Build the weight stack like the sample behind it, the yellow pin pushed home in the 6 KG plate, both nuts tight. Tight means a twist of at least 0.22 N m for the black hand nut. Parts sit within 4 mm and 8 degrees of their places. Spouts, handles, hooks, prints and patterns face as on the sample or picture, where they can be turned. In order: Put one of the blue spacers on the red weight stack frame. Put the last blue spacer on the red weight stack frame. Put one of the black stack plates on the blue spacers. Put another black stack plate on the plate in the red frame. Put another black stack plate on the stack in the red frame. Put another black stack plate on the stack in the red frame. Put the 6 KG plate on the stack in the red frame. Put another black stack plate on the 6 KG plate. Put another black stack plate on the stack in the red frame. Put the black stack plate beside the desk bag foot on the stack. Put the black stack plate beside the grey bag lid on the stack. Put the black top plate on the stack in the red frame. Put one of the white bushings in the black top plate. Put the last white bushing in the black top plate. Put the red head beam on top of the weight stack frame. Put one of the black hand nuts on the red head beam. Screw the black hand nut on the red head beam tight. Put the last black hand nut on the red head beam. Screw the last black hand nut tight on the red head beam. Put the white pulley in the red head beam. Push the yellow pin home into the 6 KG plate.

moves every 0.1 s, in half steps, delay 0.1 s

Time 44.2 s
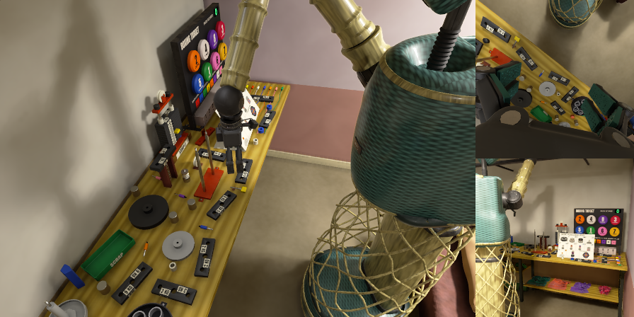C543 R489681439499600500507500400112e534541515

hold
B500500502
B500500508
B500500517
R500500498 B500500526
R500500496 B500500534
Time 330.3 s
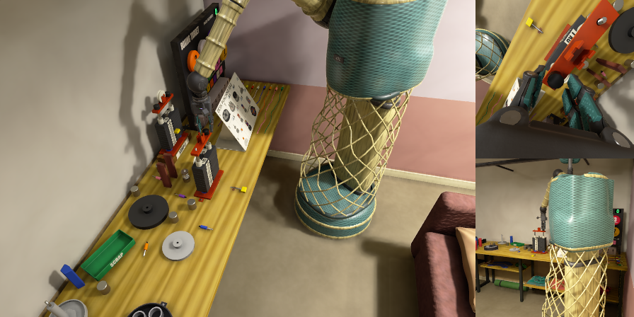C543 R452715534499600499400499495042e520571583

R576478498
R579496478
R572500461
R554500463
R535500474
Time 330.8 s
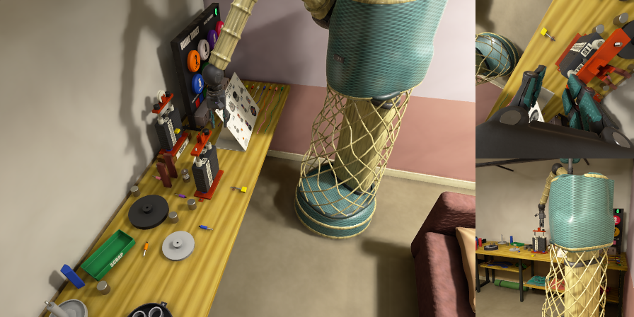C543 R470709530499600499400499495042e532561579

R519500487
hold
hold
hold
B500500498
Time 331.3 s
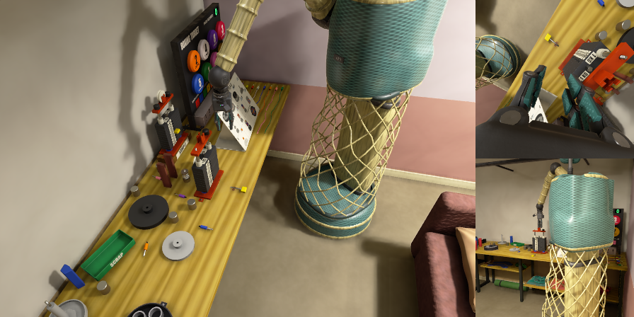C543 R474709526499600499400499495042e535561576

B500500488
B500500472
R498500504 B500500460
R498498506 B500500460
B500500471
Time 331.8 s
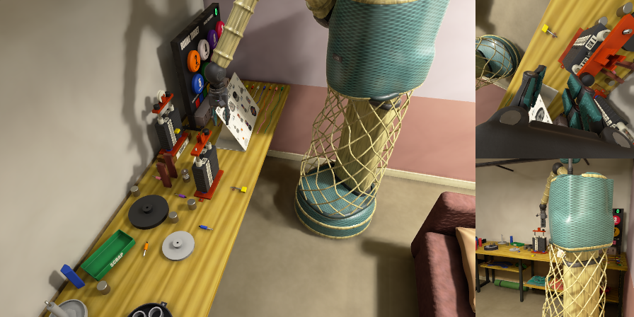C543 R469709539499600500400499503042e533561585

hold
R504500492
hold
R500500498
hold
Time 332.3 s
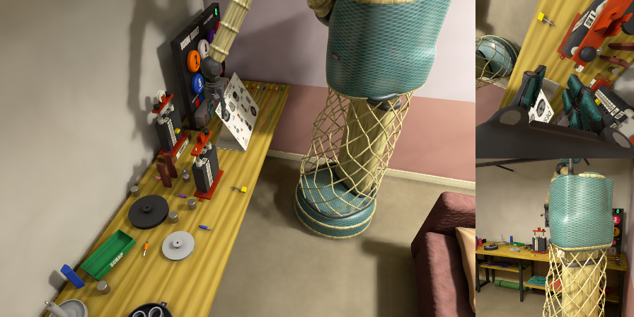C543 R465709548499600499400499508042e532561591

hold
hold
hold
hold
hold
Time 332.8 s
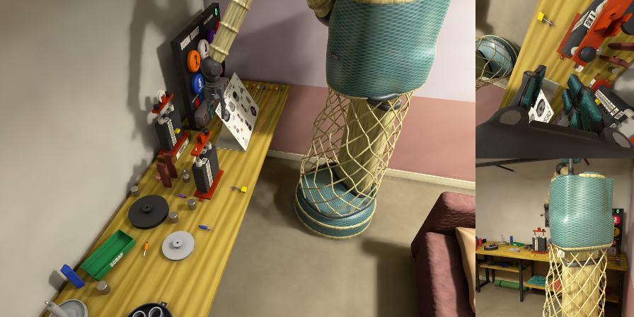C543 R465709548499600499400499508042e532561591

R499500516500492500503
R500500534502480500500
R499500568502464500500
R499502600502452500500
R498504622504444500500
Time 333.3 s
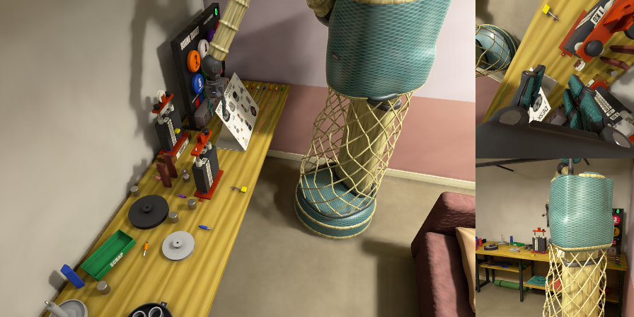C543 R465709556499600500400499493045e529559596

R500506630504442500500e465476598
R502510630504446500500e467480603
R502510632504450502500e473482599
R502510634504454502500
R502510634504458502500
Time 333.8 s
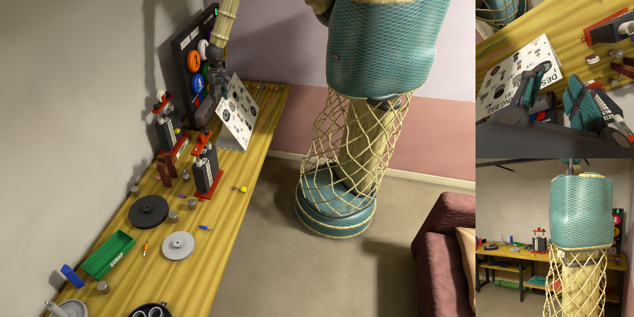C543 R465711590497600502416499445045e521553623

R500510634504460502500
R500508634504460502500e487492604
R498504632502462502500e491494610
R498502634502464502500e497496610
R498500634504464502500
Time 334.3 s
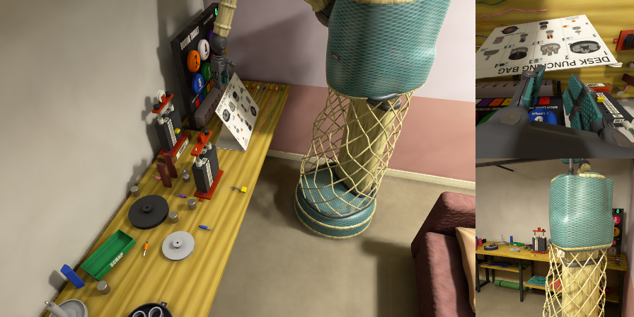C543 R465714626494600502443498418045e517550651

R496496634504462502500
R492494632502462502500
R492494634502460502500e523510639
R490498634502460502500e529518642
R490506632502462504500e531526638
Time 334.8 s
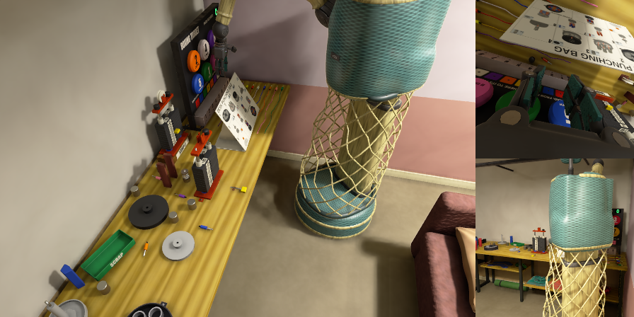C543 R464713662491600501476498403045e521551686

R491520614502468504500e523534615
R492532592502474502500e510540587
R493536556504482500500e494534544
R495538524
R500546506
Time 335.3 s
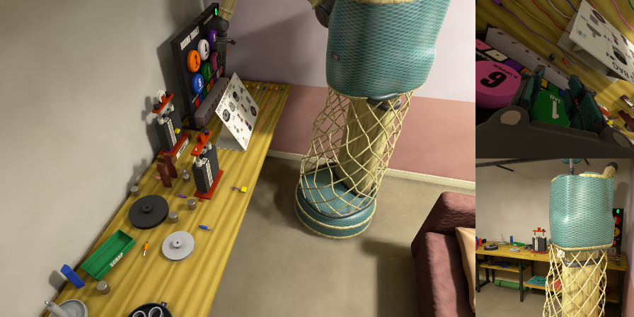C543 R462720689489599498505499400045e526560715

R502558500
R500568498500500502500
R500576498
R500580498e444552465
R500582498
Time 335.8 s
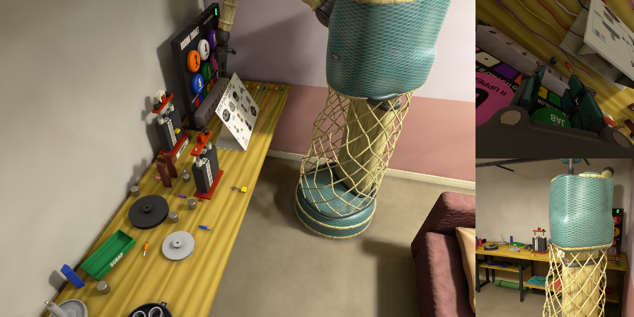C543 R462737690489599499505499400045e514570708

R502582500
R502582498
R498578500
R496576502
R492570502
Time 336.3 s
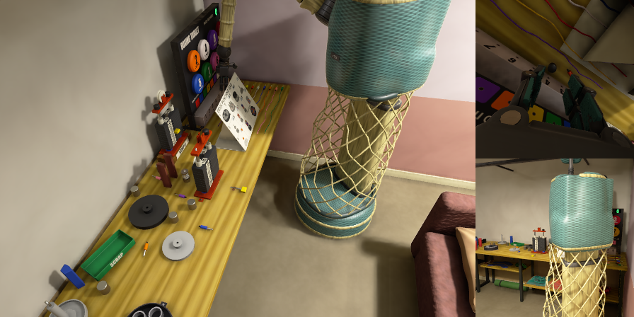C543 R462759690489599499505499400045e499586698

R490564504
R490556502
R492548502
R494540502
R494532502
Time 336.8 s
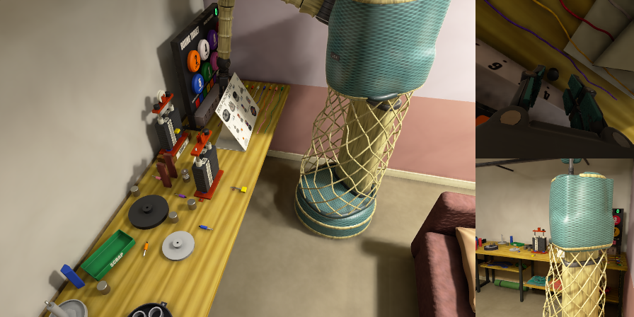C543 R459777691489599499505499400045e491602694

R496522500
R498514500
R500506500
hold
hold
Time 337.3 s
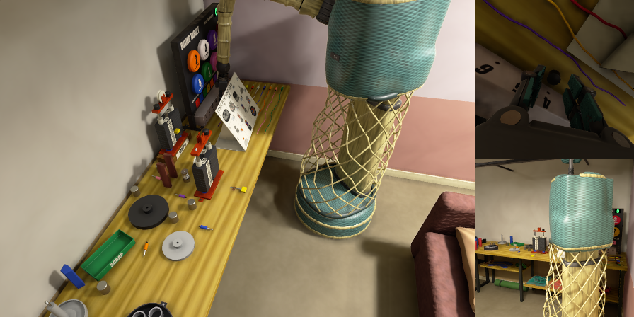C543 R458783691489599499505499400045e489608693

hold
hold
R500498498
hold
R502498498
R502498498
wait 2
R498512500
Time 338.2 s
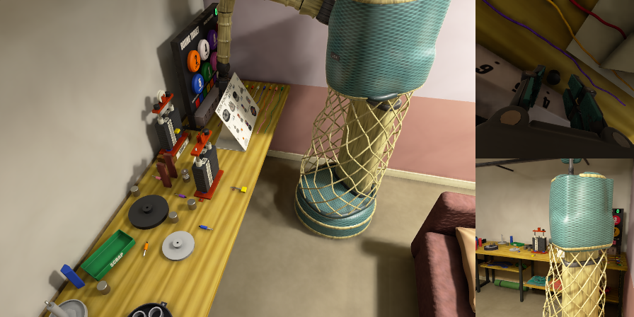C543 R458782691489599499505499400045e489608693

R496528500
R496542500
R496544500
R498536500
R502522500
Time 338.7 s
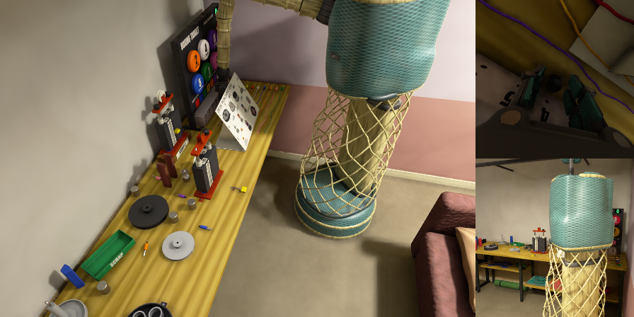C543 R457792691489599499505499400045e487616692

R502510498
hold
hold
R500498500500500500460
R500498500500500500460
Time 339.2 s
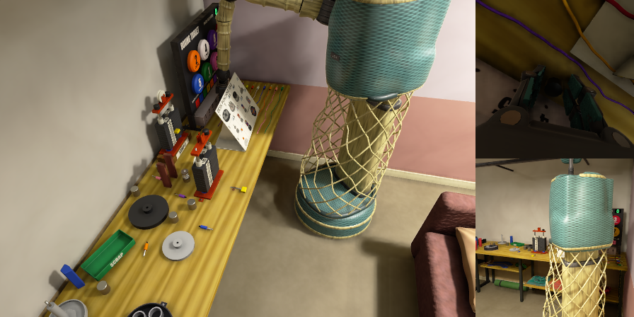C543 R457794691489599499505499400045e486619691

R502498498500500500460
R502498498500500500469
hold
hold
R500494500
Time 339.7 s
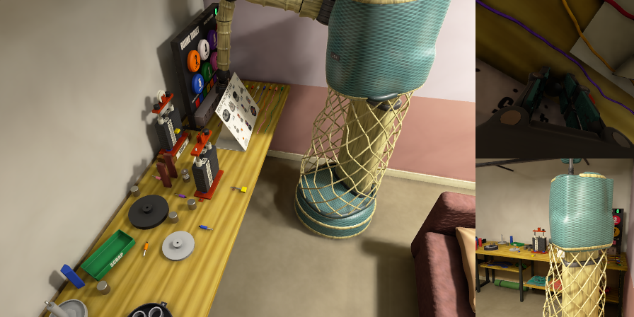C543 R457794691489599499505499400030e486619692

R500486500
R502474500
R502464498
R506452498
R508442498
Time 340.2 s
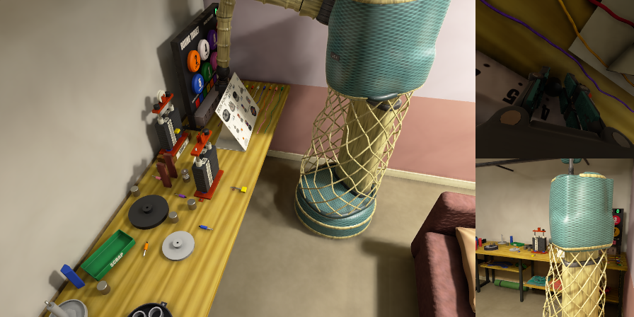C543 R457788691489599498505499400030e487614693

R510434494
R514428495
R516422493e529428511
R516420495e535428520
R512414497e543426530
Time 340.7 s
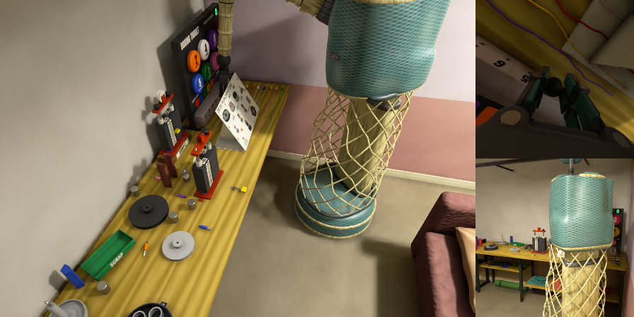C543 R460769690489599498505499400030e493597694

R508410496e550424538
R504408498e556428547
R502408498e560432549
R502408498e562438551
R500408498e564442547
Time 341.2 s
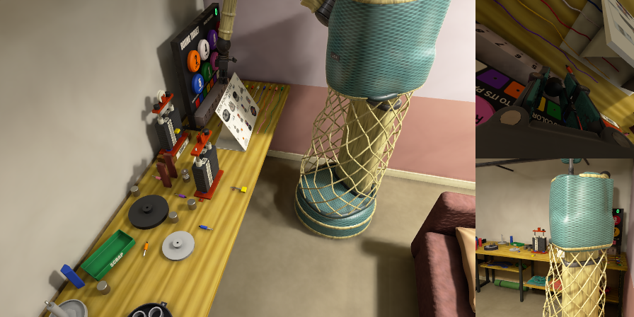C543 R462744690489599499505499400030e507577703

R500418500e558450541
R500428500e552460535
R500440498e543468526
R500450496502498498500e535474520
R498458492502496500500
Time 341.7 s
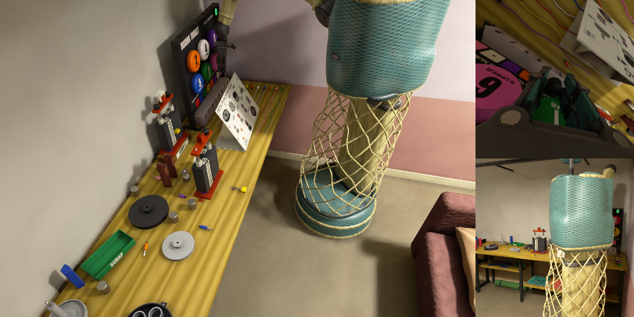C543 R462725690489599499505499400030e522564713

R499464480500490500500
R498466448500472500500
R498470414500454500500
R497478386500440500500e488510497
R496486380500438500500e478522499
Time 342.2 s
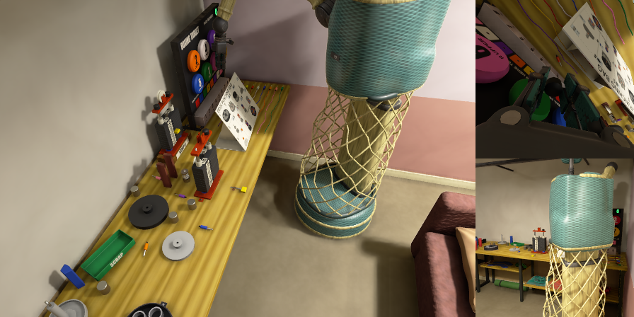C543 R461715676489599497531500405030e526559714

R498494422498460500500
R499498472498486500500
hold
hold
R497498444500472500500
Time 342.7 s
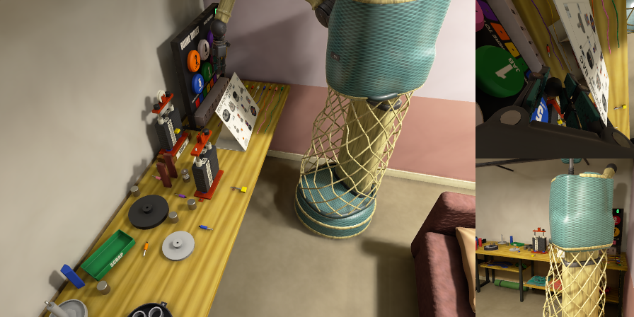C543 R461714663491599494553500415030e523562713

R491496385500444500500
R490496363502436500500e452534464
R491496361500436500500
R490494365498438500500
R488490367498440500500
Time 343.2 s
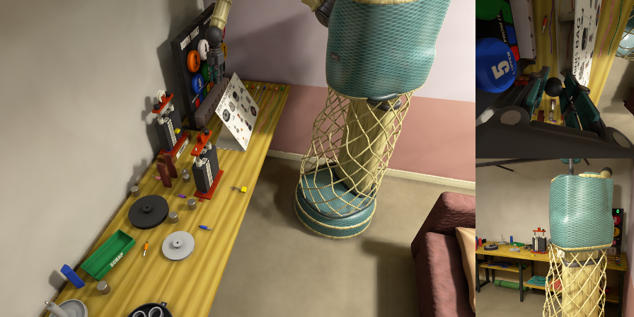C543 R458713633494600492587501450030e513569705

R486488363498442500500e451538444
R485488361498444500500
R484486363498444500500
R484484365498444500500
R482482365498446500500e462540424
